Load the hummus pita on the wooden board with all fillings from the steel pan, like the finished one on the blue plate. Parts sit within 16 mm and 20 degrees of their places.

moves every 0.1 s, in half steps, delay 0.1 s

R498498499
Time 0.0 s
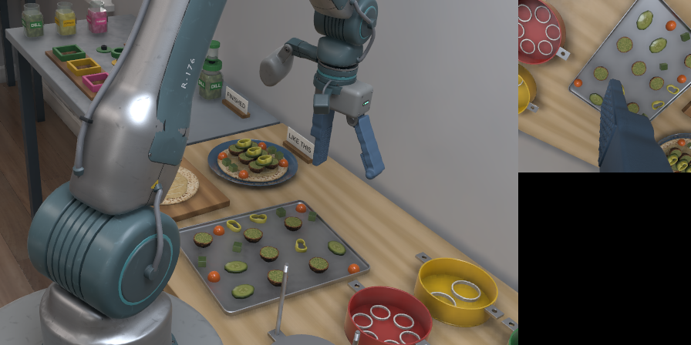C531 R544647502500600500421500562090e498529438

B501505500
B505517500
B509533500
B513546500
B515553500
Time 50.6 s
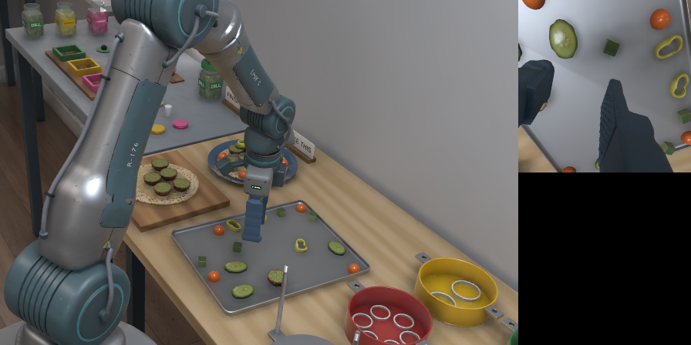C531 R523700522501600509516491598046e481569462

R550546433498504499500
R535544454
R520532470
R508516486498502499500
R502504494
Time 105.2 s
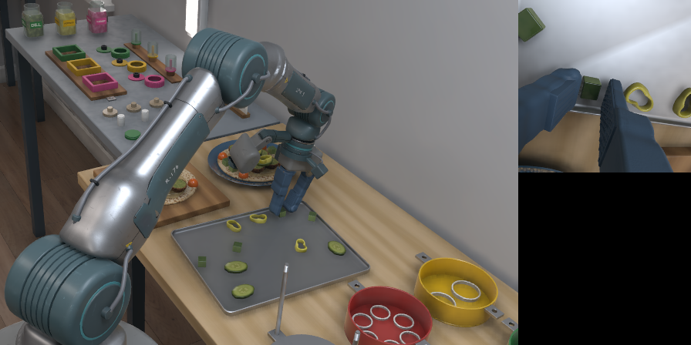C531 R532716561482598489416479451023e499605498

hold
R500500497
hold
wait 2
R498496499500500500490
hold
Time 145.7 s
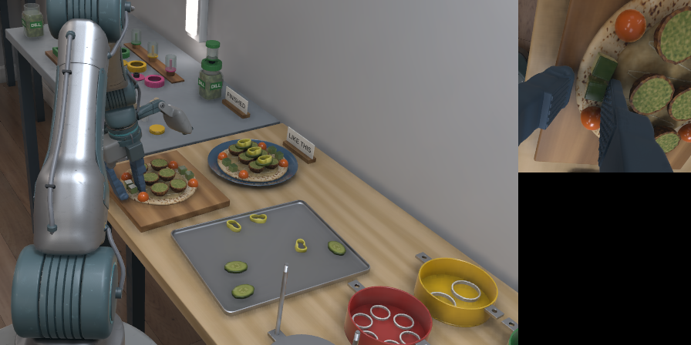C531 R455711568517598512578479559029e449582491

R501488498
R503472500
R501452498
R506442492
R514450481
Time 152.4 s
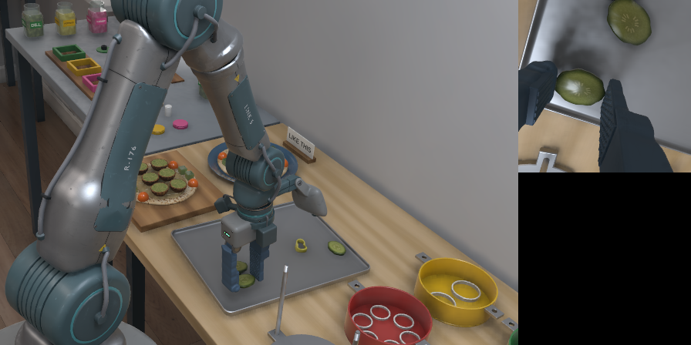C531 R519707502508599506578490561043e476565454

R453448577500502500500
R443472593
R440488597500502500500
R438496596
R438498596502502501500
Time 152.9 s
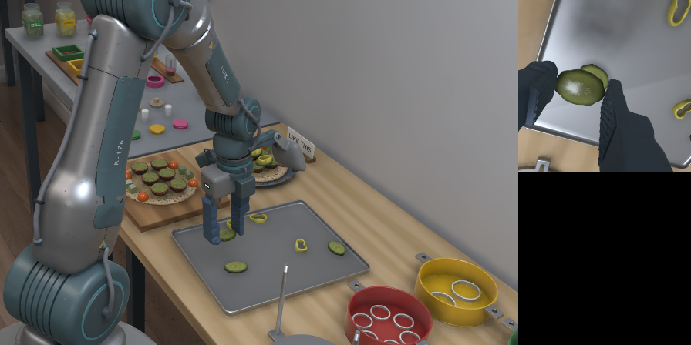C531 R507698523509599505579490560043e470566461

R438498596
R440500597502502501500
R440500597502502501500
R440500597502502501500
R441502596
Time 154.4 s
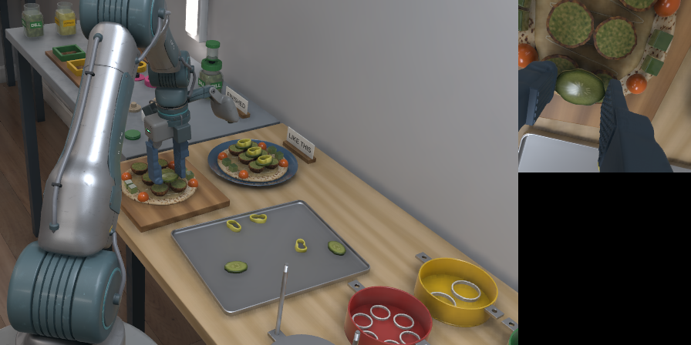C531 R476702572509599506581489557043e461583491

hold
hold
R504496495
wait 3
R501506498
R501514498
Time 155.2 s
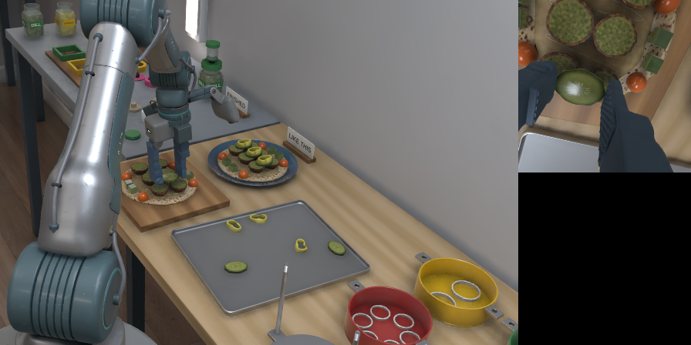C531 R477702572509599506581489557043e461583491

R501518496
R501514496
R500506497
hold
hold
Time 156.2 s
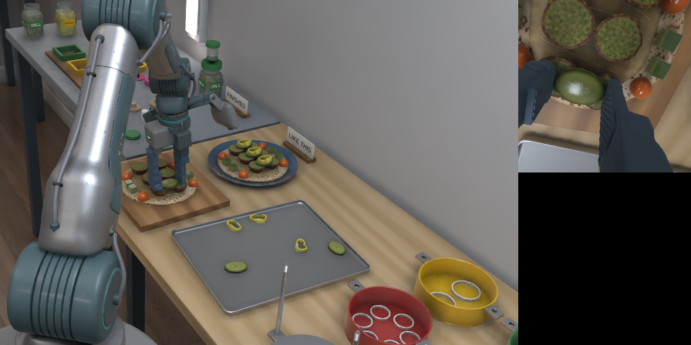C531 R477706572509599506581489557049e461584492

R502494497
R504490498
R503480500
R501470498
R506464495500494500500
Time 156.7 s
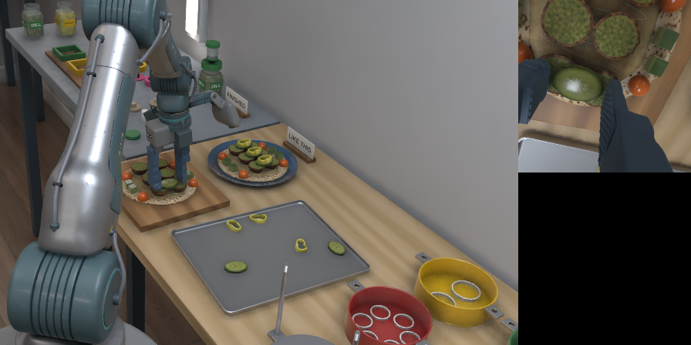C531 R477704572509599506581489557049e461583491

R520464490500484500500
R543470482500472500500
R568476473502462501500
R586486465502456501500
R597492460500452500500
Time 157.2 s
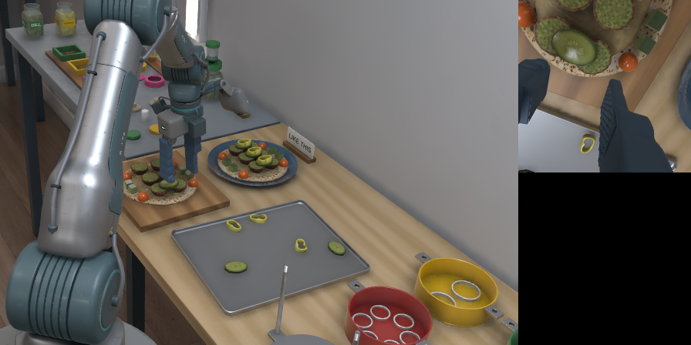C531 R487697568507599508567489573049e467579485

R598496459500450500500
R600498460500450500500
R600498460500452500500
R599498461500452500500
R599498461501450498500
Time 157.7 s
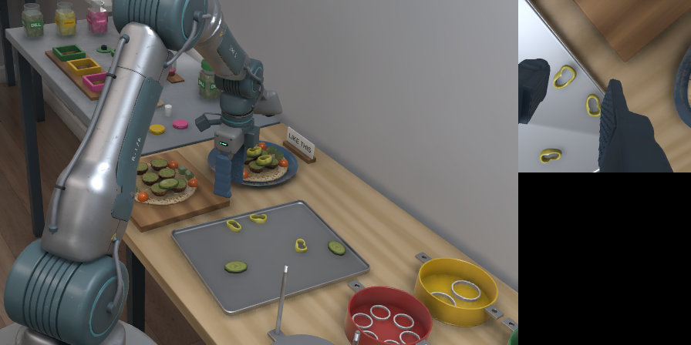C531 R512696559502599510530490595049e479578480

R600498460501450498500
R598496459500452497500
R597496460498452499500
R599504461500452500500
R597520460500450500500
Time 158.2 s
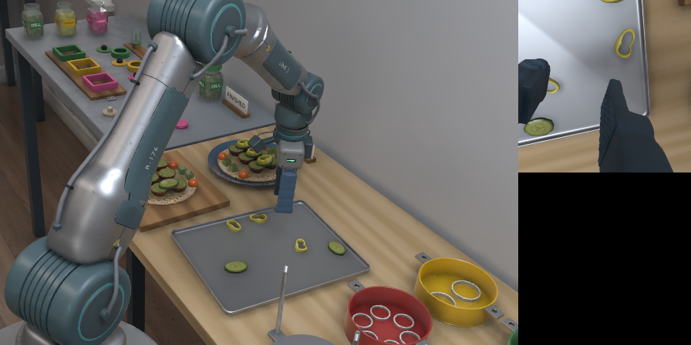C531 R538696549498599510488490599049e493582477

R590536463501452498500
R578550469501454498500
R561552475500462500500
R539544482498474499500
R518526489500486497500
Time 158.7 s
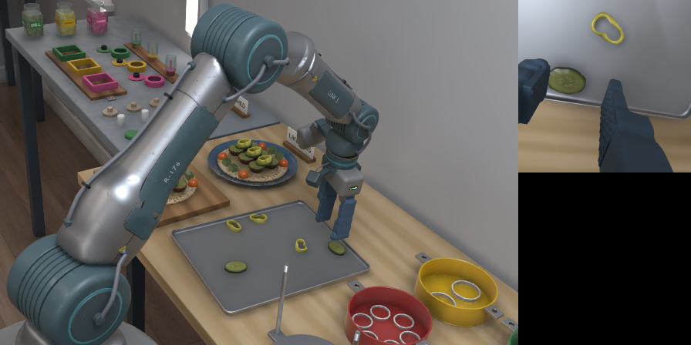C531 R558707541494599509451489587049e506591478

R506510495
hold
R498498499500500500500
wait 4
R497496500
R496496502
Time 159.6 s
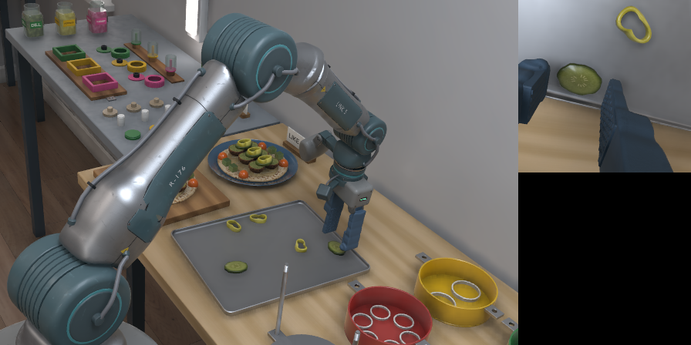C531 R560710540494599509448490585049e507592479

hold
hold
hold
R498508499500498500500
R498518499
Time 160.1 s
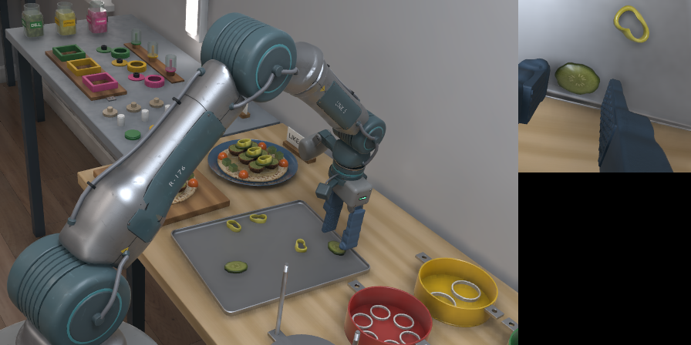C531 R559710541494599509447490584049e507592479

R498524499500498500500
R498522496
R498518496
R500514497
hold
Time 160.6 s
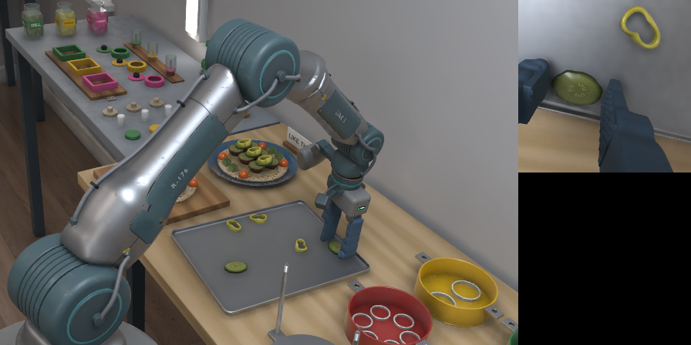C531 R559716540494599509447490584049e509595481

R500500497
hold
hold
hold
R498498499500500500493
hold
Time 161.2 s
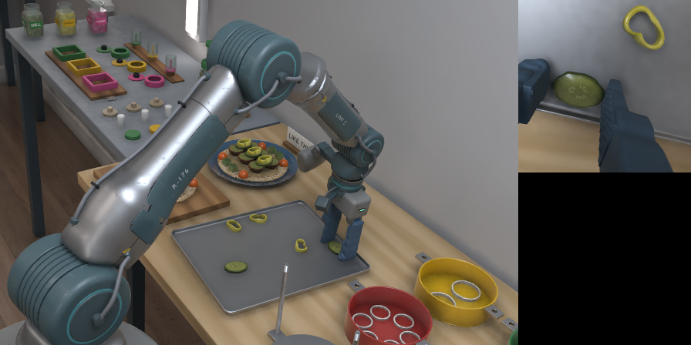C531 R560717540494599509447490584048e509595480

hold
hold
hold
hold
R497490500
R497484500
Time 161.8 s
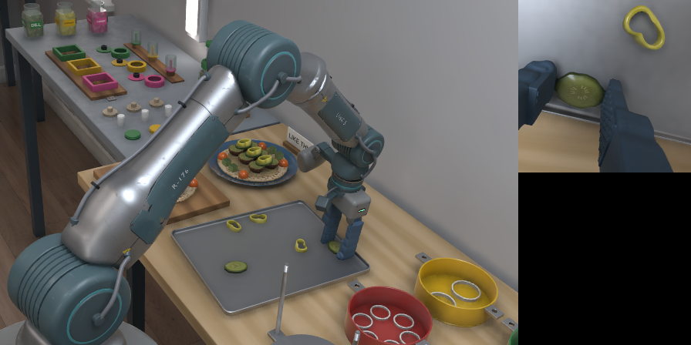C531 R560717540494599509447490584044e509595480

R498472499
R496460499501498498500
R486438505501490498500
R469424512500482500500
R440428523500470500500
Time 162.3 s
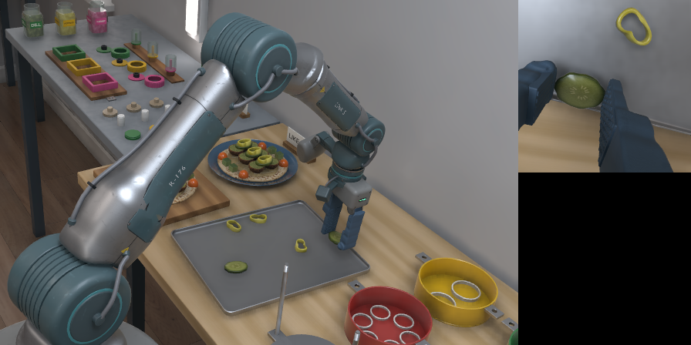C531 R558707541494599509443489582044e504589478

R416446532500462500500
R400468540499456502500
R397484541499456502500
R396494542499456502500
R397496541500458500500
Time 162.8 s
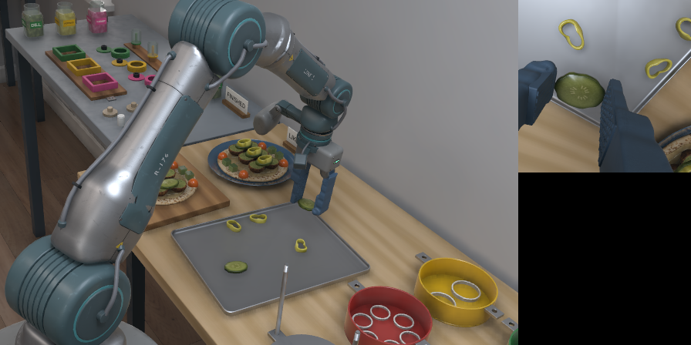C531 R536697550492599506419490557044e492584481

R397498541502458501500
R397498541502456501500
R397498541500456503500
R397496541499456502500
R397496541500458500500
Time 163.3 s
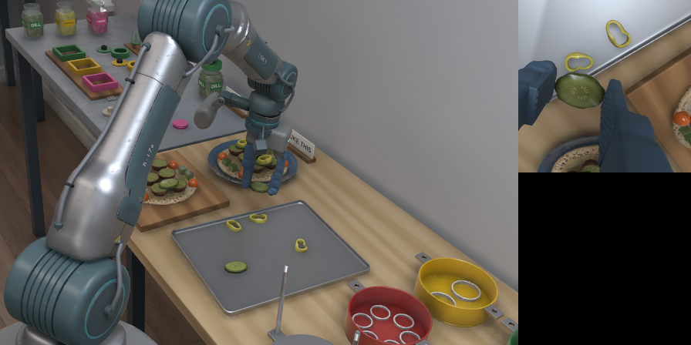C531 R510697561490599502403490522044e480583486

R397496541502458501500
R398498539502458501500
R400498540500456503500
R400498540500456503500
R398498539502456501500
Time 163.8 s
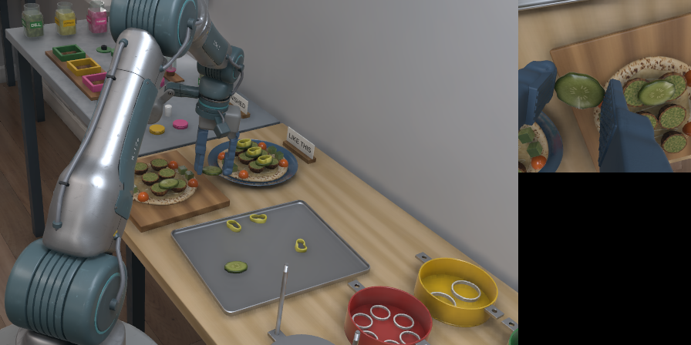C531 R484697572490599498402490484044e469586494

R398502539500458500500
R401506539500458500500
R414514535500458503500
R428516529502462501500
R450514517502472501500
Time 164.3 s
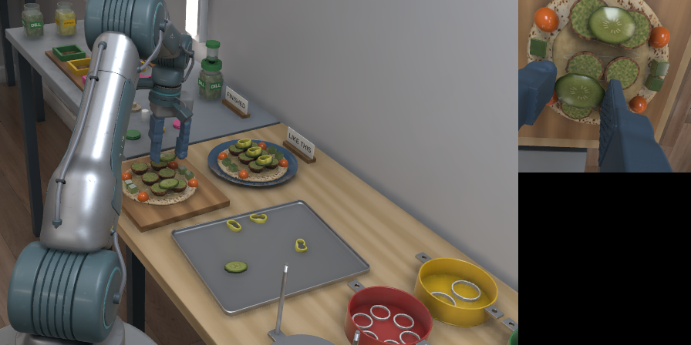C531 R460699583491599494415490449044e458593502

R467508510502482501500
R486504502
hold
hold
hold
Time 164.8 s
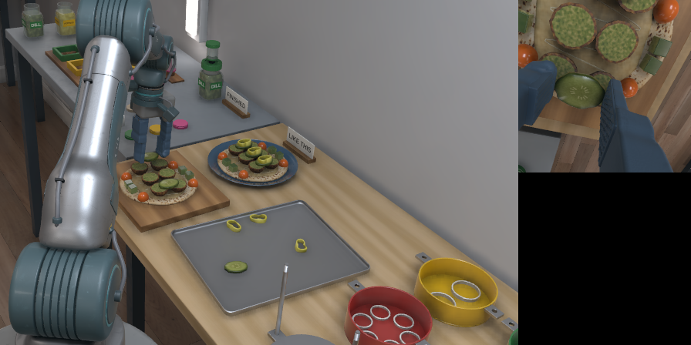C531 R454702585492599494421490440044e456595503

hold
hold
R502496497
R504496495
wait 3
R498508499500498500500
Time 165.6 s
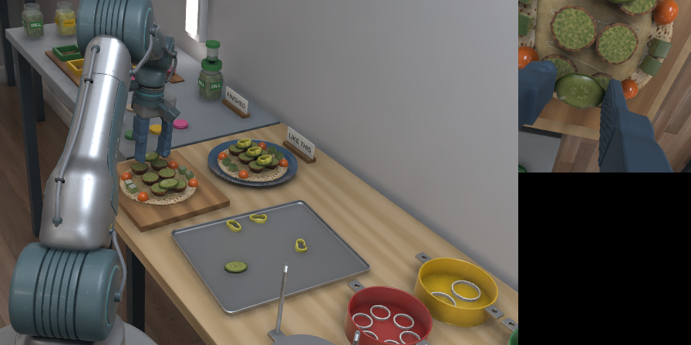C531 R454701585492599494421490440044e456595503

R498516499
R501520498
R501514498
R501508496
hold
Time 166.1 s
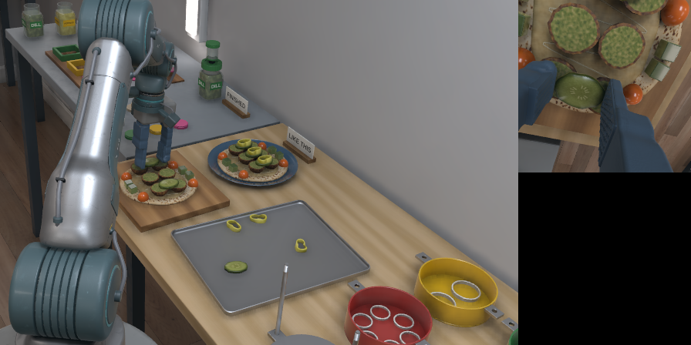C531 R454706585492599494421489439044e456597505

R500498497
hold
hold
R500496497500500500506
hold
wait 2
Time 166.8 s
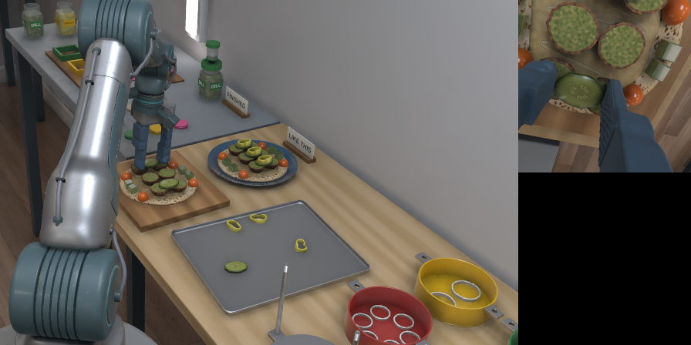C531 R454706585492599493421489439049e456597505

R501494496
R501488496
R498480496
R500470497
R504464491500502500500
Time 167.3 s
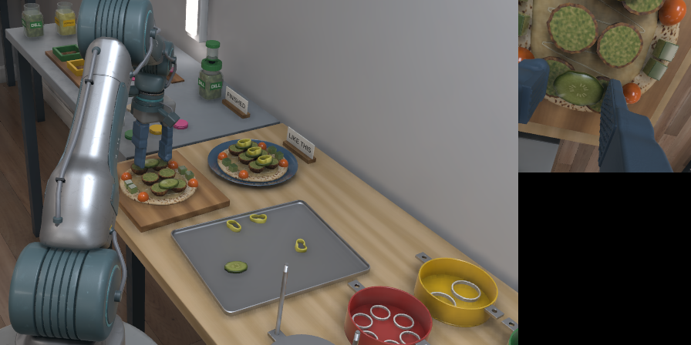C531 R454704585492599494421489439050e456595504

R513462480500506500500
R527468460500508500500
R541478438500512500500
R554486421500514500500
R560492413500516500500
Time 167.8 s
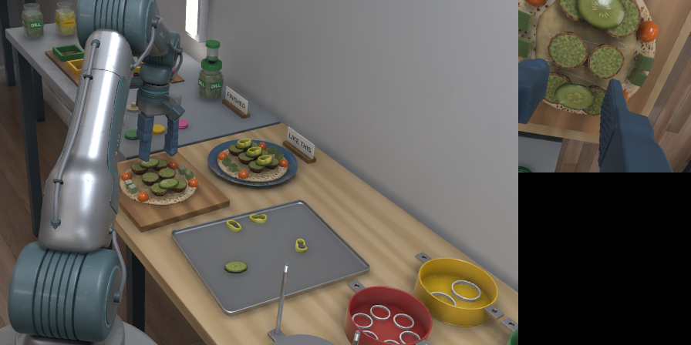C531 R460697576491599494417490445050e460585494

R561496411500516500500
R561498411498516499500
R561496411498514499500
R561496411498514499500
R561496411500516500500
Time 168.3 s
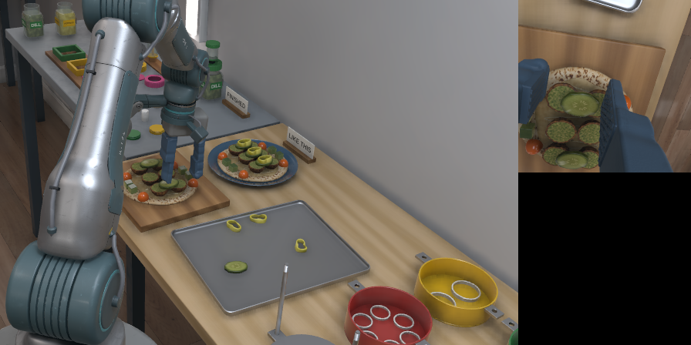C531 R476696554490599496411490456050e466575480

R561498411500516500500
R561498411498514499500
R561498411498514499500
R560504413498516499500
R561516411498516499500
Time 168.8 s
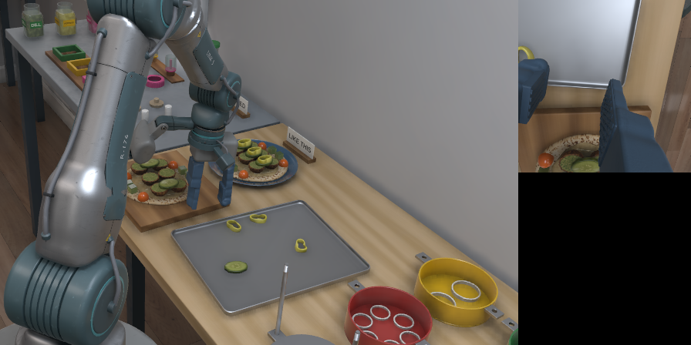C531 R491697532490599497406490469050e471569466

R558534419498514499500
R551550428498514499500
R536554445498512499500
R523544462498508499500
R513528480498504499500
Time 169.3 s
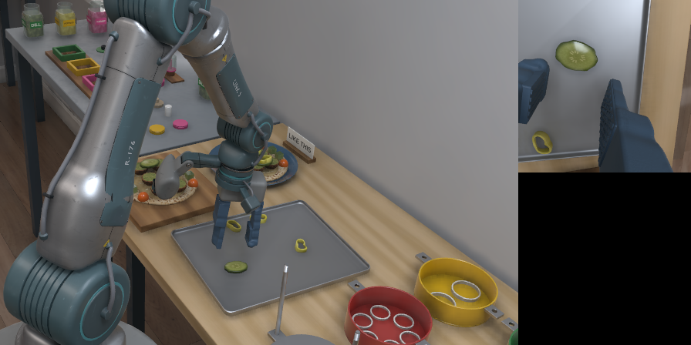C531 R504707514489599498403489481050e479570465

hold
hold
hold
hold
hold
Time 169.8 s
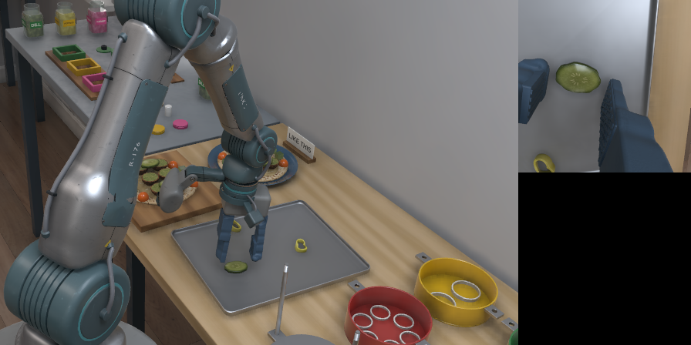C531 R505710513490599498402490482050e480570465

hold
R498498499
R498500499
hold
R498498499
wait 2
R500508497502492501500
R500518497502486501500
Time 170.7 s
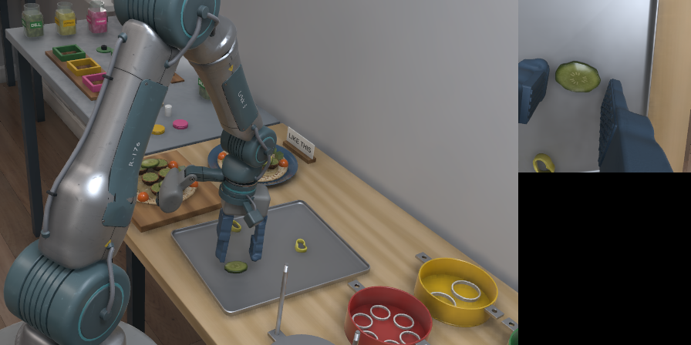C531 R505710513490599498402490481050e480570466

R500524497500488500500
R500522497
R500520497
R501514498
hold
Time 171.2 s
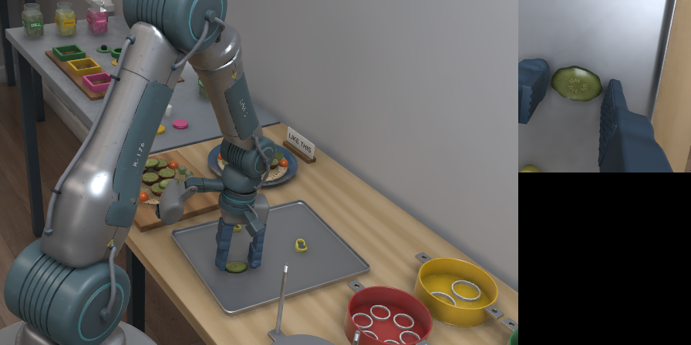C531 R505716513490599497404489475050e482573470

hold
hold
R498498499501500498492
hold
hold
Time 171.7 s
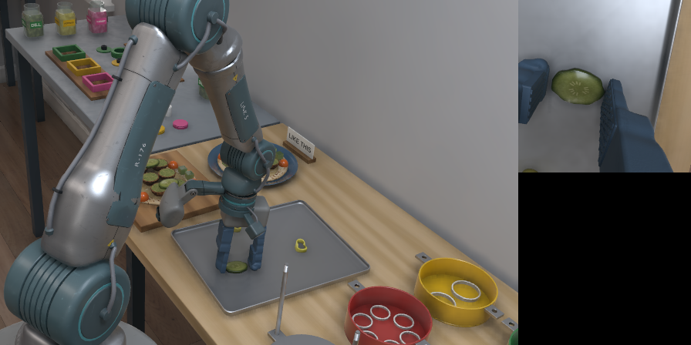C531 R505716513490600498404490475045e482573470

R500498497
hold
R500498497500500500497
hold
hold
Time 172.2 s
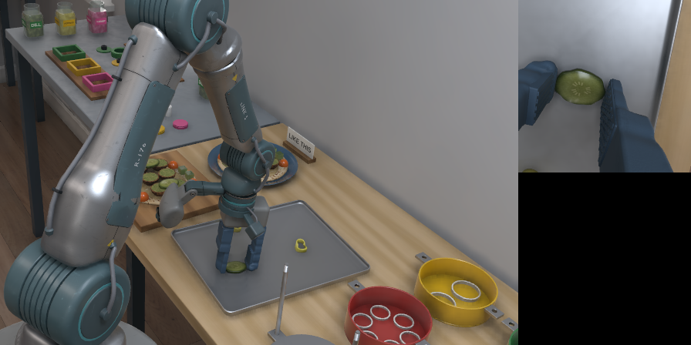C531 R505717513490600498404490475043e482573470

R498492499
R498484499
R498472499
R500460500500502500500
R495440506500512500500
R490426517500528500500
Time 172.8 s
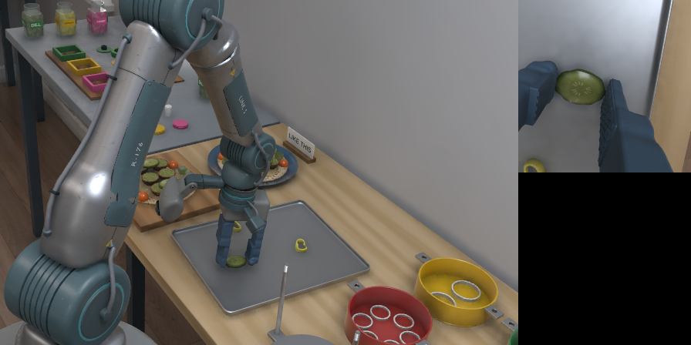C531 R505710513490599498403490476043e479570465

R480430533500546500500
R474446548500560500500
R470468557500568500500
R467484560502568501500
R467494560502568501500
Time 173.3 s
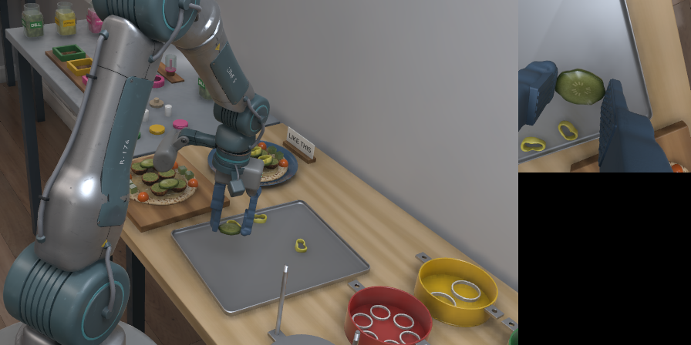C531 R500697524491600502403490522043e473567462

R467498560502568501500
R469498559502568501500
R469498559502568501500
R469498559500570500500
R469498559501570498500
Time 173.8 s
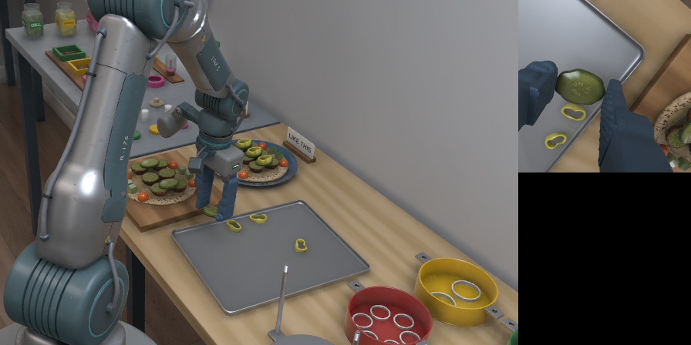C531 R492697539493599507433490573043e470570469

R469498559503568500500
R469496559503568500500
R471496558502568501500
R470498557500568500500
R469498559500568500500
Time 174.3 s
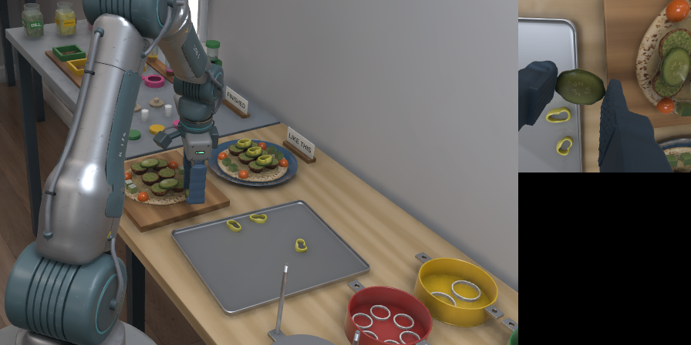C531 R484697555499600510486490599043e466574478

R469498559501568498500
R470496557503570500500
R470496557503570500500
R470502557502568501500
R471508556500568500500
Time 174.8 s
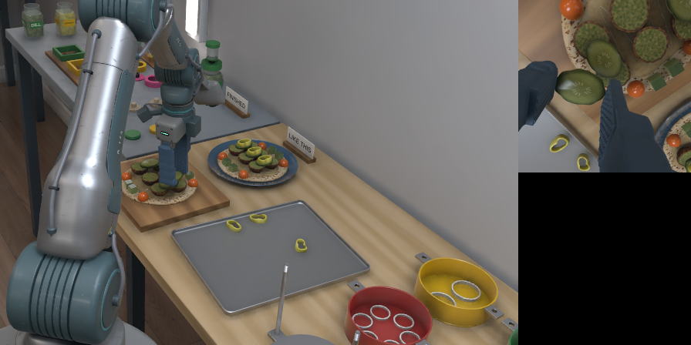C531 R476697571505599509545490589043e461580488

R474512548500566500500
R477514540501560498500
R485514526501546498500
R491510516503530500500
R496504505
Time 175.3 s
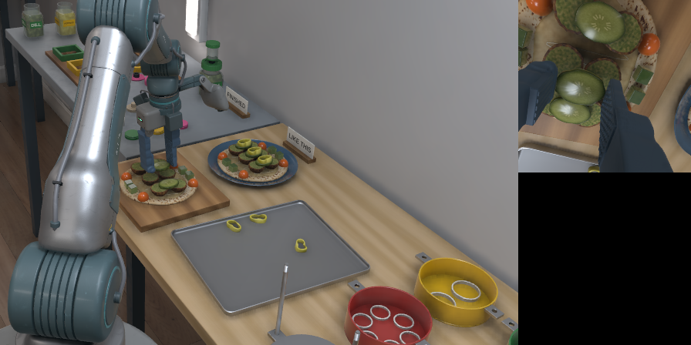C531 R470701582509599505582490556043e458588497

hold
R500498497500500500500
hold
hold
R501506496
